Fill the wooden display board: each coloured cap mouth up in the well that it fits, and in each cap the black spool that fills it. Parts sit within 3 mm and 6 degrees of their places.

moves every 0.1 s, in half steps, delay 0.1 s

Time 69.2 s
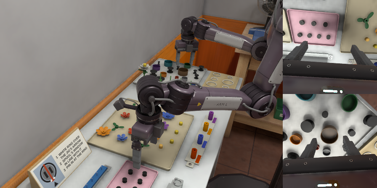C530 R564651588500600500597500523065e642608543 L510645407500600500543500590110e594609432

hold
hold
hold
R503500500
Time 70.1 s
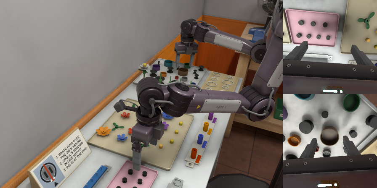C530 R564654587500600500597500523065e642610543 L510645407500600500543500590110e594611433

R503522500
R501516499500500500486
R500508500
R501502501
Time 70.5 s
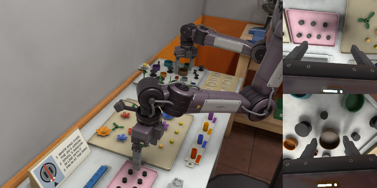C530 R564659587500600500597500522065e642610542 L510645407500600500543500590110e594611433

R503500500
R503500500501500501497
hold
R503500500500500500500
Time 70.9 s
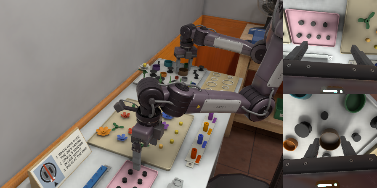C530 R564660587500600500597500523052e642610542 L510645407500600500543500590110e594611433

hold
hold
R503486500
R503470497
R505462487
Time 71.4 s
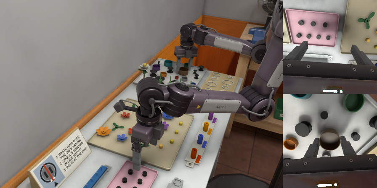C530 R564657587500600500597500523052e642610543 L510645407500600500543500590110e594611433

R510464472500502500500
R518472448500504500500
R526480427500506500500
R531486415500506500500
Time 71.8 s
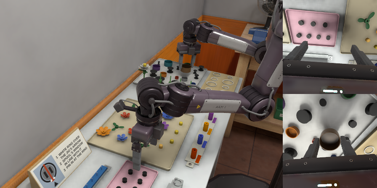C530 R566651579500600500598500521052e646611542 L510645407500600500543500590110e594611433

R532492411500506500500
R531496409499508499500
R531498409499508499500
R531500409500506500500
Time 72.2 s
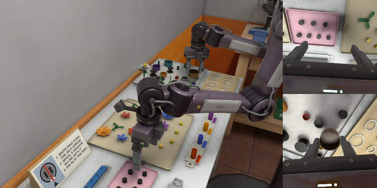C530 R573649559500600500599500515052e657612539 L510645407500600500543500590110e594611433

R532500411500506500500
R531502415499506501500
R527506420499506501500
R523510433499506499500
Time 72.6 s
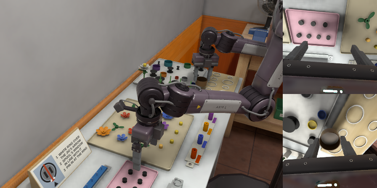C530 R579650540500600501599500510052e667611540 L510645407500600500543500590110e594611433

R519516447499504499500
R511520468
R506518483
R505510493
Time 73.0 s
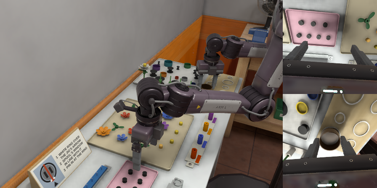C530 R582653530500600500600500508052e670610542 L510646407500600500543500590110e594611432

hold
hold
hold
R503506503
R504512502
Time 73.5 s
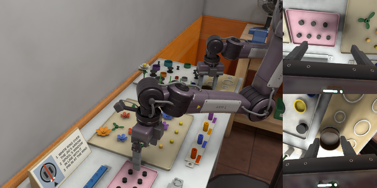C530 R582654529500600500600500508052e670610542 L510645407500600500543500590110e594611432

R504512502
R503508503500500500509
R501504501
hold
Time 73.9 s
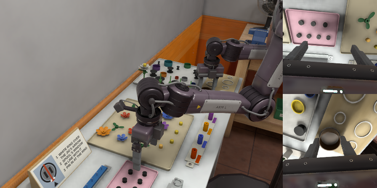C530 R583657529501600500600499508052e671610541 L510646407500600500543500590110e594611432

hold
R501500501
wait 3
R503484500
R503468503500500503497
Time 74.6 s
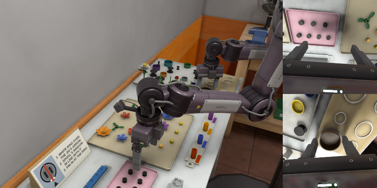C530 R582657529501600500600499508061e671610541 L510646407500600500543500590110e594611432

R498462515
R490464534500502500500
R476472557
R467482579500502500500
